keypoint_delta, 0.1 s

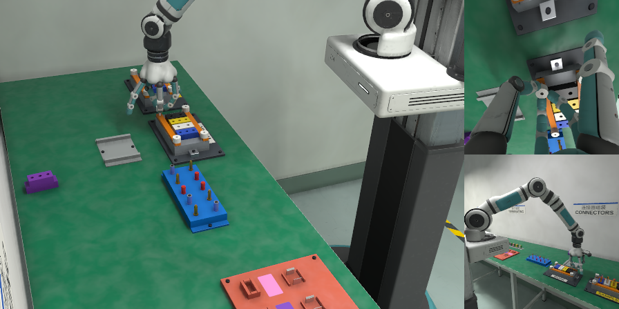R -187 805 1541, 0 100 0, 70 0 -71, 18, tips 0 -16 145, 100 -32 140, 10 14 146, -10 14 146, -89 -29 145. Base. Camera 884, 2 53 85, 100 -3 0

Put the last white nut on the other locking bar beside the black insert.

R500506500510500489489500510t500511494i500500500m492493495r508492495l499500500 B500500500
